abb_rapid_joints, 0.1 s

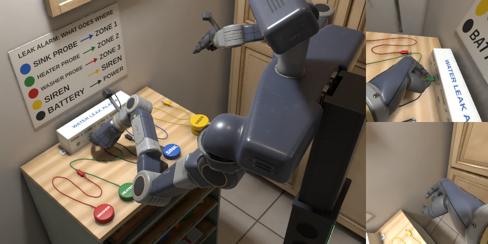R joints 81 91 -91 125 -144 77 -39, 489 -357 226, 67 18 -72, 26 -97 0, 12, tips 15 27 124, 15 66 125, 6 44 74, -10 40 66, -22 39 60. L joints 0 46 -51 65 -10 -86 150, 653 70 43, 69 -24 -68, -8 -96 26, 0, tips 11 -39 123, 16 -60 127, 7 -45 62, -10 -43 56, -22 -42 51. Torso joints 626. Base. Camera -196 806 1072, 40 -62 -67, -85 -53 -2
T_ROB_R: MoveAbsJ [81.1,91.3,-91.0,124.6,-143.7,77.5,-38.9], vmax, fine, tool0;
T_ROB_R: g_MoveTo 12.3;
T_ROB_R: Set_thumb [14.8,27.2,124.2];
T_ROB_R: Set_index [14.9,65.5,125.2];
T_ROB_R: Set_middle [6.4,43.6,74.3];
T_ROB_R: Set_ring [-10.1,40.4,65.8];
T_ROB_R: Set_little [-21.7,39.2,59.7];
T_ROB_L: MoveAbsJ [0.0,46.4,-50.7,64.8,-10.2,-86.1,149.7], vmax, fine, tool0;
T_ROB_L: g_MoveTo 0.0;
T_ROB_L: Set_thumb [10.6,-39.2,123.0];
T_ROB_L: Set_index [15.7,-59.7,126.7];
T_ROB_L: Set_middle [6.6,-45.1,62.5];
T_ROB_L: Set_ring [-10.0,-43.1,55.7];
T_ROB_L: Set_little [-21.9,-41.6,50.7];
Set_torso [626.1];
Set_base [0.0,0.0,0.0];

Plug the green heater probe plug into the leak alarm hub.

T_ROB_R: MoveAbsJ [81.0,91.2,-91.1,124.3,-143.7,77.3,-39.0], vmax, fine, tool0;
T_ROB_R: g_MoveTo 12.4;
T_ROB_R: Set_thumb [14.9,27.1,124.2];
T_ROB_R: Set_index [14.7,66.0,125.2];
T_ROB_R: Set_middle [6.2,43.5,74.0];
T_ROB_R: Set_ring [-10.2,40.4,65.5];
T_ROB_R: Set_little [-21.5,39.2,59.9];
T_ROB_L: MoveAbsJ [-1.0,47.2,-50.5,62.7,-9.9,-84.4,150.0], vmax, fine, tool0;
T_ROB_L: g_MoveTo 0.5;
T_ROB_L: Set_thumb [22.6,-74.2,104.0];
T_ROB_L: Set_index [24.9,-15.4,100.1];
T_ROB_L: Set_middle [6.5,-45.0,62.7];
T_ROB_L: Set_ring [-10.4,-42.7,55.7];
T_ROB_L: Set_little [-21.2,-40.8,51.3];
Set_base [0.0,-0.2,0.0];
